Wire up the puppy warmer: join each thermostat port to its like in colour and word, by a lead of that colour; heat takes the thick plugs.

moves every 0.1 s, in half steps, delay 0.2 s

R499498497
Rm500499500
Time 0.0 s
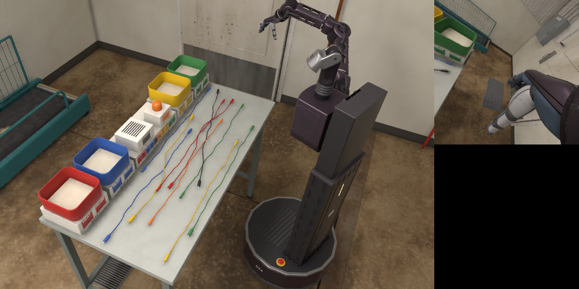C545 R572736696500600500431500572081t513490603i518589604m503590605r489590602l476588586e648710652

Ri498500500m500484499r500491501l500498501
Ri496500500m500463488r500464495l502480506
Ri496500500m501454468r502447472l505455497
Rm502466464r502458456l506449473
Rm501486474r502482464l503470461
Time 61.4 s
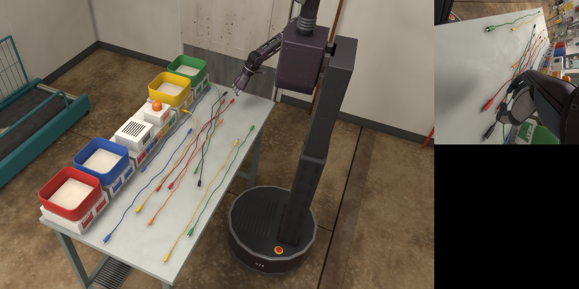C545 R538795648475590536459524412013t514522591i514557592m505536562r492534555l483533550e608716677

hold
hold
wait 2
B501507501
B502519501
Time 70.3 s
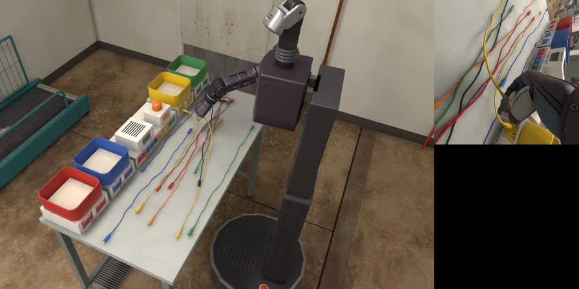C545 R489798607480584550445532423000t516530590i516546592m505538552r492536547l482535543e570731616

R502532616506482502500t502517490i504484488
R496534598506486502500t501513493i503488491l500500499
R486536570504488502500t501512494i503488492
R477534545504490502500t501514492i503486490
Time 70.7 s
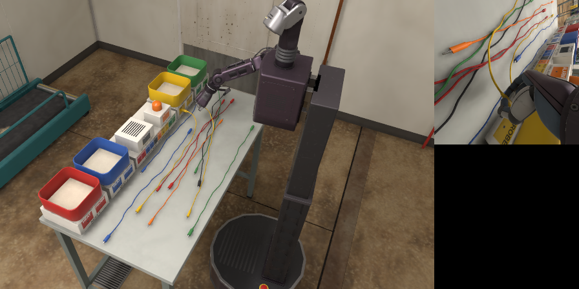C545 R489804630472582549455534417000t516529590i516546592m505538552r492536547l482535543e566726619

R475528524502492501500t501516490i504484488
R480520511503494499500t501518489i504483487l500500501
R488512504t501514492i503486490
Rt500509496i502490494m500501499r499501500
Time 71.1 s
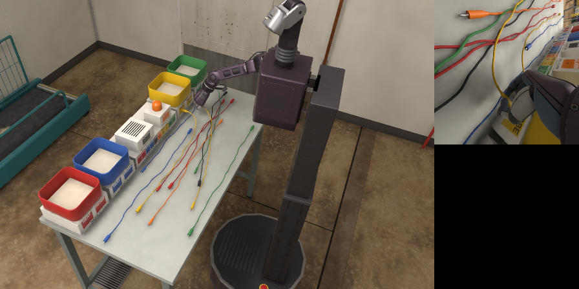C545 R484809637469582549460535415000t516529590i516546592m505538552r492536547l481535542e558731615

Rt500508496i502491494
hold
Rm500500501
hold
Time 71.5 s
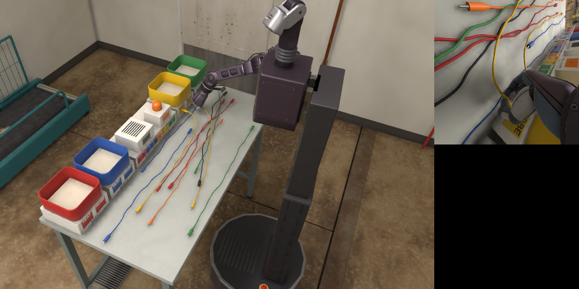C545 R484810637469581549460536415001t515529590i516546592m505539552r491537547l481535543e556731615

hold
hold
R503498497
hold
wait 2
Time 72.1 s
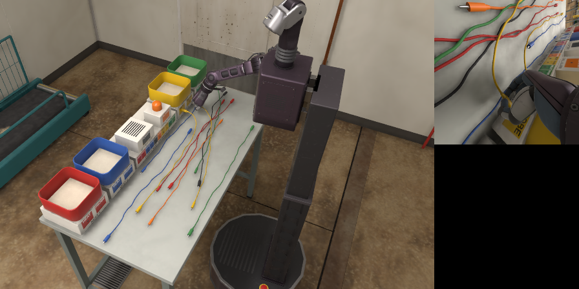C545 R484810637469581549460536415001t515529590i516546592m505538553r491537547l481535543e557731615

R495498502493502486500
R490498504488502471500
R488498504487502469500t500510495i502490493
R489498500490502476500t500509496i502491494
